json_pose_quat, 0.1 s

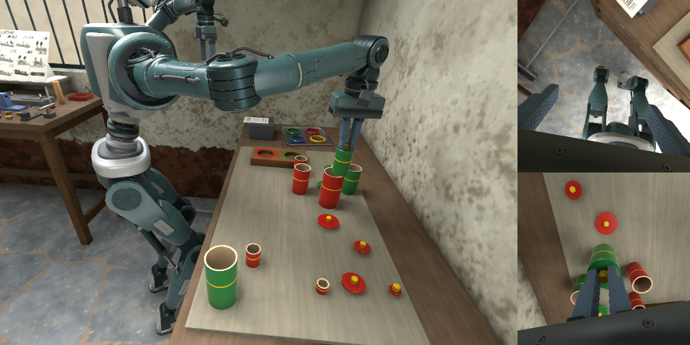R 453 -521 1056, -2 0 -100, -91 41 1, 12. L 313 163 1160, 0 0 -100, 0 -100 0, 110. Base. Camera -18 -962 1321, 40 76 -51, 90 -44 4
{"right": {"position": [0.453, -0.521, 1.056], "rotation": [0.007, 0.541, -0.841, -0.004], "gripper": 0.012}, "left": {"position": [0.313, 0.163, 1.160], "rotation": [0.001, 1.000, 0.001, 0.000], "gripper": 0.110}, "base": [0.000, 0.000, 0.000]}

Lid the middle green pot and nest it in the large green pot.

{"right": {"position": [0.500, -0.494, 1.054], "rotation": [0.006, 0.541, -0.841, -0.003], "gripper": 0.000}}
